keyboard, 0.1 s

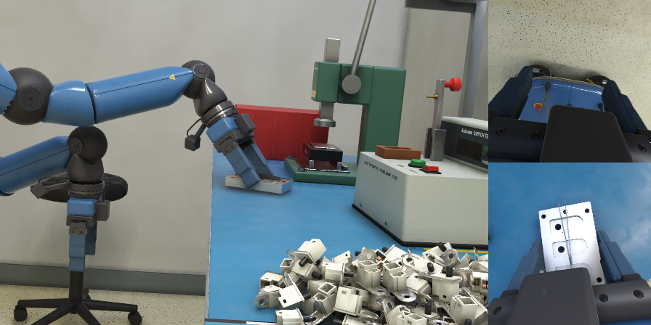R 43 205 1183, 60 77 -23, -36 -1 -93, 69. L -288 396 1205, 0 100 0, 4 0 -100, 94. Camera 991, 1 15 99, 100 -8 0

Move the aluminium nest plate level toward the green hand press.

R> f1 w1 x15
